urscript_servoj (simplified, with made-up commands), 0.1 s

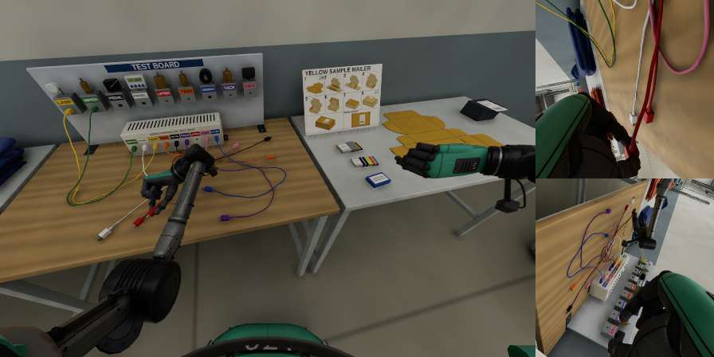R joints 104 93 -116 98 -17 50 8, 492 -361 241, 88 29 -37, -34 94 -7, 12, tips 15 28 124, 15 66 125, 7 44 74, -10 40 66, -22 39 60. L joints 34 -1 -4 68 -59 -114 26, 446 347 76, -72 36 -60, -49 -87 7, 3, tips 16 -33 124, 16 -58 126, 7 -44 66, -10 -42 59, -22 -41 53. Torso joints 310. Base. Head 0 43. Camera 109 0 566, 69 0 -73, 0 -100 0
right: servoj([1.8172, 1.6183, -2.0165, 1.7094, -0.2883, 0.8704, 0.1309])
right: rq_move(224)
right: set_thumb([0.015, 0.028, 0.124])
right: set_index([0.015, 0.066, 0.125])
right: set_middle([0.007, 0.044, 0.074])
right: set_ring([-0.010, 0.040, 0.066])
right: set_little([-0.022, 0.039, 0.060])
left: servoj([0.5855, -0.0181, -0.0678, 1.1918, -1.0228, -1.9903, 0.4493])
left: rq_move(246)
left: set_thumb([0.016, -0.033, 0.124])
left: set_index([0.016, -0.058, 0.126])
left: set_middle([0.007, -0.044, 0.066])
left: set_ring([-0.010, -0.042, 0.059])
left: set_little([-0.022, -0.041, 0.053])
set_torso([0.310])
set_base([0.000, 0.000, 0.0000])
set_head([-0.0003, 0.7521])

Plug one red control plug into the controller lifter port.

right: rq_move(225)
right: set_thumb([0.016, 0.028, 0.124])
left: servoj([0.5348, -0.0196, -0.1535, 1.3070, -1.0069, -1.9583, 0.3422])
left: rq_move(255)
left: set_thumb([0.017, -0.049, 0.119])
left: set_index([0.018, -0.042, 0.120])
left: set_middle([0.007, -0.045, 0.064])
left: set_ring([-0.010, -0.042, 0.057])
left: set_little([-0.021, -0.042, 0.051])
set_base([0.000, 0.000, -0.0001])
